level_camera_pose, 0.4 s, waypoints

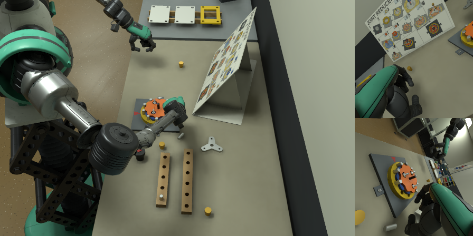R 0 992 958, 31 92 25, -40 -12 91, 16, tips 17 26 107, 17 69 108, 6 43 74, -10 40 66, -21 39 60. L -144 952 1316, 1 100 0, -100 1 4, 11, tips 17 -28 106, 17 -66 108, 6 -44 74, -10 -40 66, -21 -39 59. Base. Camera 1051, 0 72 70, 100 0 0
R500748490531592525460488591016t500500500i500500500m500500500r500500500l500500500 L464738579501600500400501504011t500500500i500500500m500500500r500500500l500500500 B500500500

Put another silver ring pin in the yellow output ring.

R502753482535581547422498563015i500496500l500500499 Lt501500500m500500499 B500500501
